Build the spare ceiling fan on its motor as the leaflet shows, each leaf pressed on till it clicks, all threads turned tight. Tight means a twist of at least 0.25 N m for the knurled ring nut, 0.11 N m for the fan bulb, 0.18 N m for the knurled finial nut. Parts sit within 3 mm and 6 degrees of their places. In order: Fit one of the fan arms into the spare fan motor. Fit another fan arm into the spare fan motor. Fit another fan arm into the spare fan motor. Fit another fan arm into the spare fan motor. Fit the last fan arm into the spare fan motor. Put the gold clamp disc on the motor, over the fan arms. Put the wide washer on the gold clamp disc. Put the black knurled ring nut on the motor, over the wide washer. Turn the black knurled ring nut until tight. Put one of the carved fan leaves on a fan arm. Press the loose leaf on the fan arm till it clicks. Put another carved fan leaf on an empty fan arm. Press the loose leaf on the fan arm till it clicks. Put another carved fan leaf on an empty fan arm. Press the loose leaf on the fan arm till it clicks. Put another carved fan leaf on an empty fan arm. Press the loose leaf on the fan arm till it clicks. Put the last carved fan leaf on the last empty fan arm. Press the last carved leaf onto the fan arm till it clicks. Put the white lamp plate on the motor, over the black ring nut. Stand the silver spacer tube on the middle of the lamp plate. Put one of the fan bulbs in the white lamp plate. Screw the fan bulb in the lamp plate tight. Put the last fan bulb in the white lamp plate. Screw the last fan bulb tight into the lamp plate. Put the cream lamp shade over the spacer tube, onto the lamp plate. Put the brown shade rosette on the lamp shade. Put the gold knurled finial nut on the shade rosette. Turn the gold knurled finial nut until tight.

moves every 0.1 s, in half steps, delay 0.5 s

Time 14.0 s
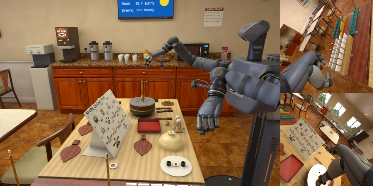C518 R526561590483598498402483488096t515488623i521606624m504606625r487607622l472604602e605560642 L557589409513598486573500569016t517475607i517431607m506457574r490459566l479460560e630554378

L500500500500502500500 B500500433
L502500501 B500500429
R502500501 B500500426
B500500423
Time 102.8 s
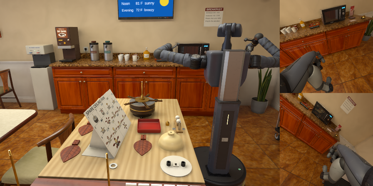C518 R772561736502599517510483598016t518525607i517569608m507544574r490540566l478539560e804566649 L599583777543590500501499400034t515487609i515419611m507456574r490459565l478461559e542550681

B434500500
B437500500
B442500500
B449500500
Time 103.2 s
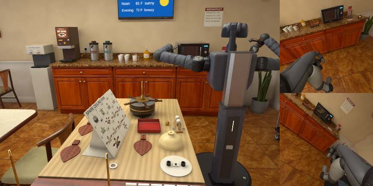C518 R769561709502598517510483598016t518525607i517569608m507544574r490540566l478539560e801566623 L597583751543590500501499400034t515487609i515419611m507456574r490459565l478461559e540550655

B457500500
B466500500
L500502504499500502500 B476500500
B486500500
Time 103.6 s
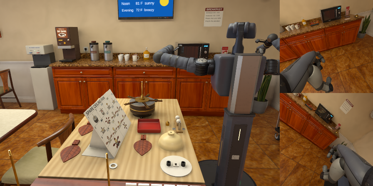C518 R766560680502598517510482598016t518525607i517569608m507544574r490540566l478539560e798566595 L594583722544590500501499400034t515487609i515419611m507456574r490459565l478461559e537550626

L502504505 B495500501
B500500506
B501500514
B500500523
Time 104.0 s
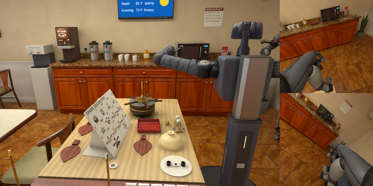C518 R764560661502598518510482598016t518525607i517569608m507544574r490540566l478539560e796566575 L592583703544590500501500400034t515487609i515419611m507456574r490459565l478461559e535550607

R496498498 L495498497 B500500531
B500500538
R497500501 B500500545
B500500552
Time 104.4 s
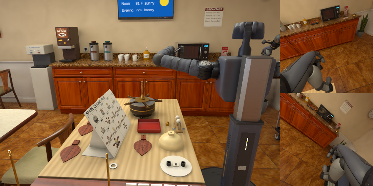C518 R763561658502598517509482598016t518525607i517569608m507544574r490540566l478539560e796566572 L591583699543590500502499400034t515487609i515419611m507456574r490459565l478461559e534550603

L498500499 B500500558
R498498499 B500500564
B500500569
B500500573
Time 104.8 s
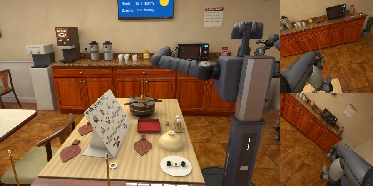C518 R752561667500598518501482598016t518525607i517569608m507544574r490540566l478539560e792566584 L576583692543590504510499401034t515487609i515419611m507456574r490459565l478461559e529550592

R498500499 B500500576
R498500499 L501500498 B500500579
L499500497 B500500582
B500500583
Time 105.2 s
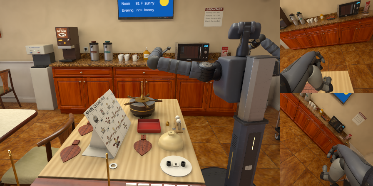C518 R729561681497598517484483597016t518525607i517569608m507544574r490540566l478539560e782566607 L551583676541590511527499404034t515487609i515419611m507456574r490459565l478461559e522550569

B500500583
B500500583
B500500582
B500500580
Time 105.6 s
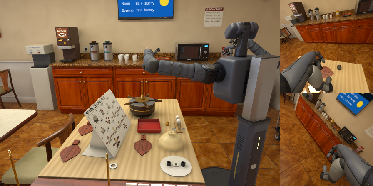C518 R694561693494598516462483591016t518525607i517569608m507544574r490540566l478539560e763566633 L522583648538590520548499413034t515487609i515419611m507456574r490459565l478461559e518550537

B500500577
B500500573
B500500569
B500500564
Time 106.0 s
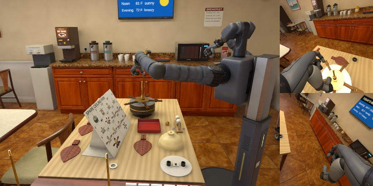C518 R654561697490598514441483579016t518525607i517569608m507544574r490540566l478539560e736566656 L499583610532590529569499427034t515487609i515419611m507456574r490459565l478461559e523550501

B500500558
R502500501 L501498503 B500500551
B500500545
B500500538
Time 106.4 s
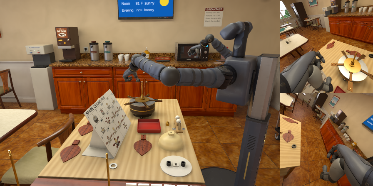C518 R617561692487598511424483563016t518525607i517569608m507544574r490540566l478539560e706566671 L486583571524590536584499445034t515487609i515419611m507456574r490459565l478461559e535550471

R502500501 L502500501 B500500530
L501500503 B500500522
R504500502 B500500514
L500500504
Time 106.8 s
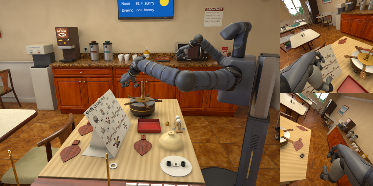C518 R590561682485598509414483548016t518525607i517569608m507544574r490540566l478539560e682566677 L483583540517590539592499461034t515487609i515419611m507456574r490459565l478461559e549550450

L501500503
hold
hold
hold
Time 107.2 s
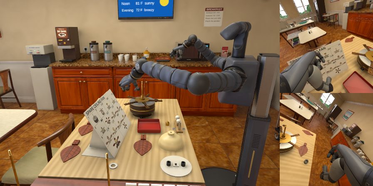C518 R577561674484598507410483540016t518525607i517569608m507544574r490540566l478539560e668566679 L484583523514590541595499470034t515487609i515419611m507456574r490459565l478461559e558550440

L494520481500496500500i500501500
L487542461500492500500t500497500i500503499
L480562444500486500500t500499500i500501500
L478572431500484500500t500497500i500503500
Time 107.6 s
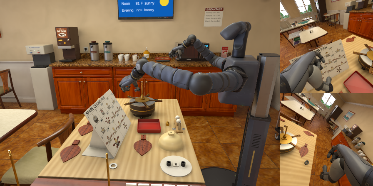C518 R576561674484598507409483539016t518525607i517569608m507544574r490540566l478539560e667566679 L484583522513590541596499471034t515487609i515419611m507456574r490459565l478461559e559550439

L476578426500484500500t500495499i500505499m500500497r500500497l500500497
L475580428499484502500t501493499i501507498l501500497
L476580430499482502500t501494499i501505498m500500497r500500497
L475578428500482500500t500505500i499495500m499500503r500500502l500500502
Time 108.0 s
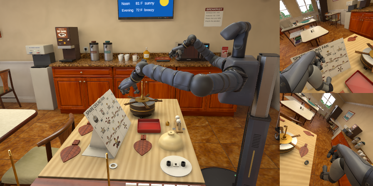C518 R576561674484598507409483539016t518525607i517569608m507544574r490540566l478539560e667566679 L483587518512590541596499474033t515486609i515421611m507456574r490459565l478461559e560552438

L475578428500482500500i499493500r500500502l500500502e510514494
L475578428500482500500m500500503r500500502e504510497
L477578429499484502500r500500502l500500501
L475578428499484502500
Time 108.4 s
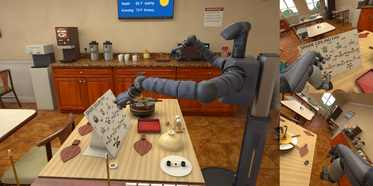C518 R576561674484598507409483539016t518525607i517569608m507544574r490540566l478539560e668566679 L477604503507591542599499485025t516481609i516426610m507456571r490459563l479461557e564557433

L475580428500482500500
L474578430500482500500
L474578430499484502500
L476576430499484502500
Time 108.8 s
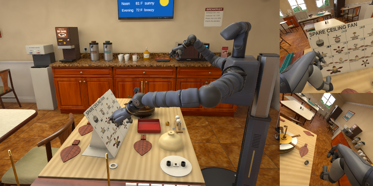C518 R576561674484598507409483539016t518525607i517569608m507544574r490540566l478539560e668566679 L471621488501590543600499499032t516485609i516421609m506456574r490459565l479461559e566561431

L481562442499486502500
L486544458499490502500
L493522478500494500500
hold
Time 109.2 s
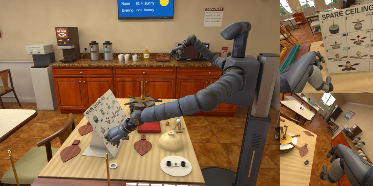C518 R576561674484598507409483539016t518525607i517569608m507544574r490540566l478539560e668566679 L466638472496590543599499511032t516486609i516421609m506456574r490459566l478461559e564566433

L500500500
hold
hold
L500514500
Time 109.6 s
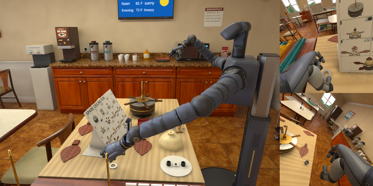C518 R576561674484598507409483539016t518525607i517569608m507544574r490540566l478539560e668566679 L461652460491590542598500521032t516486609i516421609m506456574r490459566l478461559e561574437

L500530500497500501500
L500542500
L500548500
L501544498
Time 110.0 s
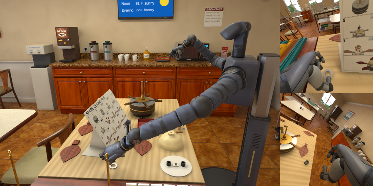C518 R576561674484598507409483539016t518525607i517569608m507544574r490540566l478539560e668566679 L461653459491590542598500522032t516486609i516421609m506456574r490459566l478461559e561575437

L501530498
L501514498
hold
hold
